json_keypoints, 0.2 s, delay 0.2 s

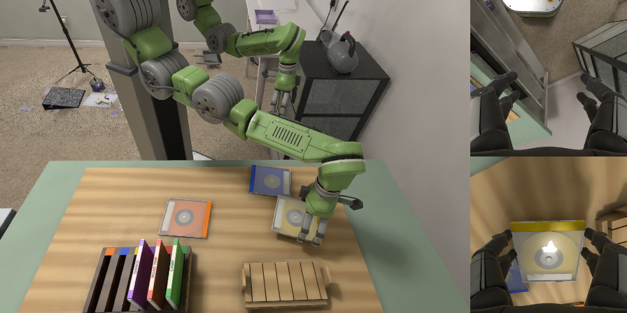R 649 -260 51, 0 0 -100, 21 -98 0, 111, tips 19 -64 147, 18 63 146, -18 63 146, -18 -64 146. L 423 119 102, 10 1 -99, 0 100 1, 100, tips 18 59 147, 18 -58 147, -18 -59 147, -18 59 147. Base. Camera 596 -647 662, -29 60 -75, 88 47 4
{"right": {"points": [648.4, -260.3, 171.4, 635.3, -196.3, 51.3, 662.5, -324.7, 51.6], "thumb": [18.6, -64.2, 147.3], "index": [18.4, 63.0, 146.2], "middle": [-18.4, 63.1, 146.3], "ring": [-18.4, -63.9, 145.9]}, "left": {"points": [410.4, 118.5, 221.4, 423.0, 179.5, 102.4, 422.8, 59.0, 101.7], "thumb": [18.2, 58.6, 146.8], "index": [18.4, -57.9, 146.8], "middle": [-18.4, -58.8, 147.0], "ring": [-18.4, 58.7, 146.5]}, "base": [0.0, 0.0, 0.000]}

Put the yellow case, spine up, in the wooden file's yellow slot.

{"right": {"points": [648.8, -260.1, 175.8, 636.8, -203.4, 55.7, 660.9, -317.0, 55.9], "thumb": [18.9, -52.7, 149.1], "index": [18.4, 42.2, 148.0], "middle": [-18.4, 43.2, 148.8], "ring": [-18.4, -40.4, 147.9]}, "left": {"points": [410.9, 118.4, 221.2, 423.5, 179.7, 102.3, 423.2, 58.8, 101.5], "thumb": [18.2, 58.7, 146.8], "index": [18.4, -57.8, 146.8], "middle": [-18.4, -58.6, 147.0], "ring": [-18.4, 58.4, 146.6]}, "base": [-0.1, -0.1, 0.000]}
